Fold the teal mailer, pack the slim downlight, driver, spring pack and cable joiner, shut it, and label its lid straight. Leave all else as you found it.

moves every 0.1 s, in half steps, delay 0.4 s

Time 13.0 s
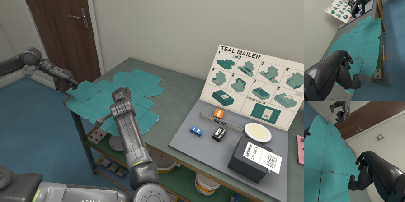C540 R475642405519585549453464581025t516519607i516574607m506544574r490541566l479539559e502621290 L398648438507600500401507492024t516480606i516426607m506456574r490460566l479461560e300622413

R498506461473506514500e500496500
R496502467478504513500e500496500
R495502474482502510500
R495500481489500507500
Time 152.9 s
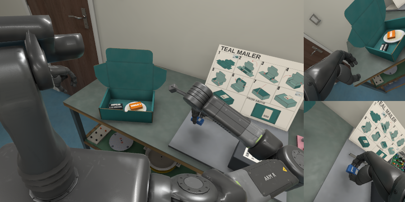C540 R552638385500600500559500580021t515529624i523565625m506565625r490542557l478541552e595613315 L412625415509598516451518415032t515477625i524430625m506430626r490460566l479461559e345611335

R392496580502468501500
R385498564502470501500
R379500546502472501500
R369502531502472501500e417496553
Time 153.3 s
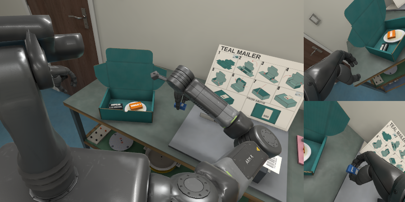C540 R533633401500600499542501591021t515529624i523565625m506565625r490543556l478542551e582614334 L412626415509598515451518415032t515477625i524430625m506430626r490460566l479461559e345611335

R366504522502474501500e416494547
R367504516502476501500e412494543
R368504514502476501500e406496537
R370502515502476501500e404492531
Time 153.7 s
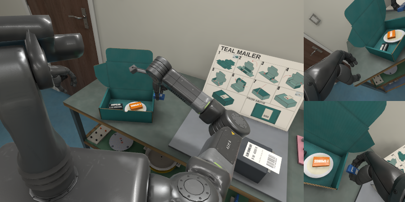C540 R510633415500600499522501598021t515529624i523565625m506565625r490543556l478542551e565614348 L412626415509598515451518415032t515477625i524430625m506430626r490460566l479461559e345611335

R374512516502476501500e404494524
R400542512502482501500
R432570508502488501500
R468580502
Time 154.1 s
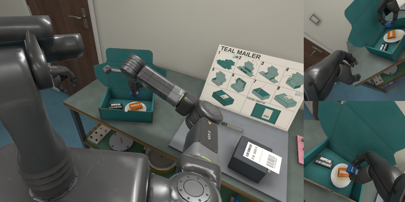C540 R482634419500600499504501600021t515529624i523565625m506565625r490543556l478542551e547612357 L412626415509598515451518415032t515477625i524430625m506430626r490460566l479461559e345611335

R491568499
R504548498
R504530498
R502514497
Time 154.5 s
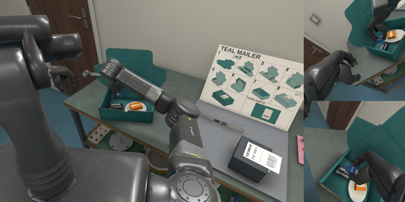C540 R461642422501600500491500600021t515529624i523565625m506565625r490543556l478542551e531614360 L412626415509598515451518415032t515477625i524430625m506430626r490460566l479461559e345611335

R501504498
hold
hold
hold
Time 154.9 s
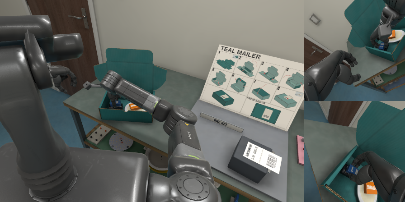C540 R460654422500600500490500600021t515529624i523565625m506565625r490543556l478542551e530620359 L412626415509598515451518415032t515477625i524430625m506430626r490460566l479461559e345611335

hold
hold
R504496498 L504496498
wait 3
Re503492502
Re508476507
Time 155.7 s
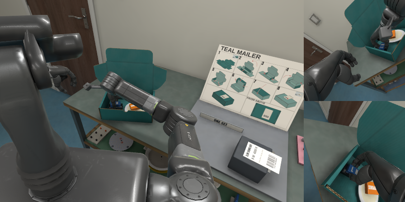C540 R460654422500600500490500600021t515529624i523565625m506565625r490543556l478542551e530621358 L412626415509598515451518415032t515477625i524430625m506430626r490460566l479461559e345611336

Re513460510
Re513452510
Re510450511
Re508462507
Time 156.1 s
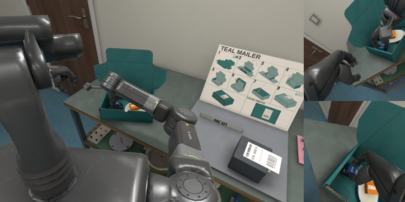C540 R460654422500600500490500600021t515529624i523565625m506565625r490543556l478542551e531620359 L412626415509598515451518415032t515477625i524430625m506430626r490460566l479461559e345611336

hold
hold
hold
Rt501510497i500495499m500495498 Lt500498500i499501501m500502500
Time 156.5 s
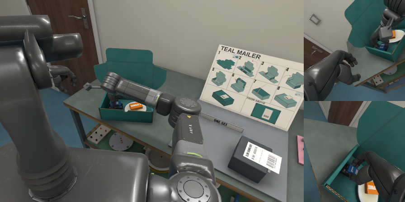C540 R460654422500600500490500600021t515529624i523565625m506565625r490543556l478542551e533611361 L412626415509598515451518415032t515477625i524430625m506430626r490460566l479461559e345611336

Rt500503500i500498500m500498500 Lt500495499i499500500m500502499
Rt500499500i500501500m500501500 Lt501490498i499503500m500504499r500500498l500500498
Rt500499500i500501500m500501500 Lt500499500i500501500m500501500r500499500l500501500
Rt500499500i500502500m500502500 Lt500503500m500499500r500500501l500500501
Rt500498500i500503500m500503500 Lr500500501l500500501
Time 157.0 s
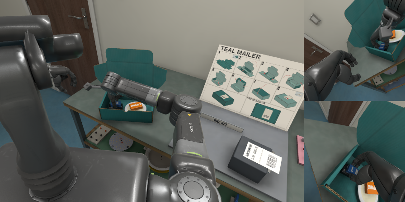C540 R460654422500600500490500600022t515529624i524565625m506565625r490543556l478542551e534609361 L412626415509598515451518415030t515476625i524430625m506431626r490460566l479461559e345611336

Rt500496500i500504500m500504500 Lm500499500
Rt500496500r500499502l500499501
Rm500502500r500499504l501498503
Ri500501500m500501500l501498506
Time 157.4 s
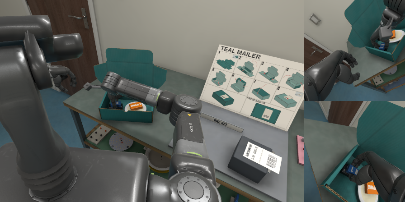C540 R460654422500600500490500600026t515526625i524567625m506567625r490543556l478542551e534609361 L412625415509598515451518415027t515473624i523432625m506432625r490460566l479461560e345611336

Rr500499506l500499503
Ri500501500l500500502
R503494499r500499505l500500502
R503472499r500500502
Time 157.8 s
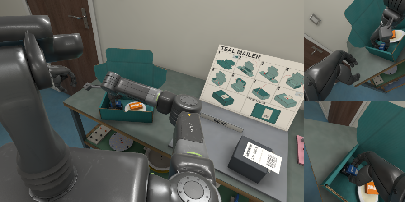C540 R460654422500600500490500600033t514523625i524570625m506571625r490541559l478540553e534609361 L412626415509598515451518415029t515475624i523432625m506431625r490460566l478461560e345611336

R504446498r500500502 L505494499502498501500
R510418494501500503500l500500502 L527472502504492500500
R527406490500500507500e531456500 L550450506505488499500
R563418480501504514500e573470488 L565436508507484497500
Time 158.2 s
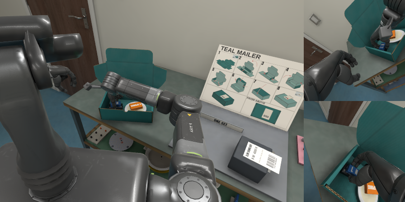C540 R460654422500600500490500600034t514522625i524571625m506571625r490540565l478540557e534609361 L412626415509598515451518415029t515475624i523432625m506431625r490460566l478461560e345611336

R599440471500508523500e611496471 L567436510507484500500
R619460464501510529500l501499501e631516452 L567436510507484500500
R625470463502512532500e634522436 L567434510508482498500
R624476460500510531500 L565436508508482498500
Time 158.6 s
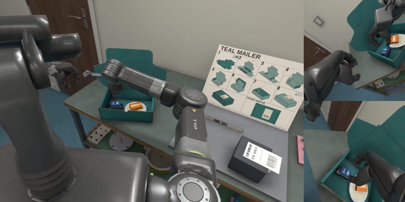C540 R463638421497600500490499600034t514522625i524571625m506571625r490540566l478540559e537602361 L418619417509598519456521413029t515475624i523432625m506431625r490460566l478461560e348611340

R623476462500510531500 L562436509508484498500
R622470471499512532500 L562436509508484498500
R621462484500512535500 L562436509508484498500
R617450507502512536500e573496418 L565436508508484498500
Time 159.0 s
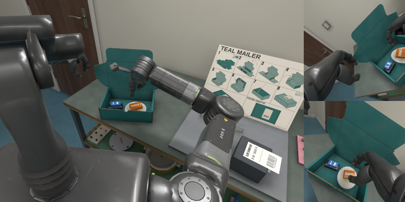C540 R486630414477597503498497600034t514522625i524571625m506571625r490540566l479539560e561604353 L432607419507597524467525409029t515475624i523432625m506431625r490460566l478461560e359607352

R608440525502512539500 L562438509508482498500
R602434536502514539500 L561438511508482498500
R596434541502514539500 L562442514507484497500e576448525
R580440557501512533500 L565456525507486497500e575456519
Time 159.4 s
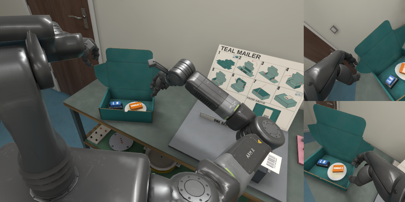C540 R510623410455589506507497600034t514522625i524571625m506571625r490540566l479539560e584607334 L444594422506595530478531407029t515475624i523432625m506431625r490460566l478461560e372600362

R555450575501510529500 L565474539505490499500e572468515
R502482583501506517500 L558502551503494499500
R459512576 L546520555503498499500
R453518547 L527518537
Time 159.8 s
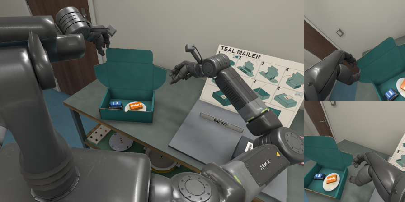C540 R530610418434574513517499599034t514522625i524571625m506571625r490540566l479539560e592606323 L458582425503594535490535407029t515475624i523432625m506431625r490460566l478461560e387591369

R476506516
hold
R499496495 L499496495
hold
